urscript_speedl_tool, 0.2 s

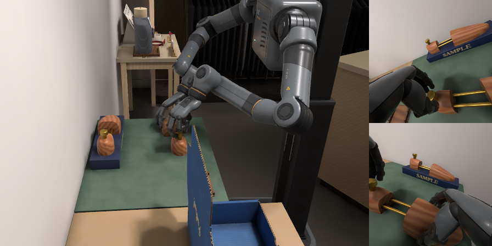R -36 674 1295, 8 91 -42, -99 1 -17, 76, tips 17 1 124, 28 93 125, 6 94 125, -17 92 121. L -5 618 1129, 0 100 0, 80 0 59, 30, tips 17 -23 123, 26 -70 125, 6 -70 124, -13 -40 67. Base. Camera 703, 1 46 89, 100 -2 0

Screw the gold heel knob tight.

speedl(in_tool([0.000, 0.000, 0.000, 0.00, 0.00, 0.00]), a=5) # right
rq_move(92) # right
set_thumb([0.000, 0.000, 0.000]) # right
set_index([0.000, 0.000, 0.000]) # right
set_middle([0.000, 0.000, 0.000]) # right
set_ring([0.000, 0.000, 0.000]) # right
speedl(in_tool([0.001, 0.002, 0.004, -0.03, -0.01, -0.05]), a=5) # left
rq_move(173) # left
set_thumb([0.000, 0.000, 0.000]) # left
set_index([0.000, 0.000, 0.000]) # left
set_middle([0.000, 0.000, 0.000]) # left
set_ring([0.000, 0.000, 0.000]) # left
set_base([0.000, 0.000, 0.00])
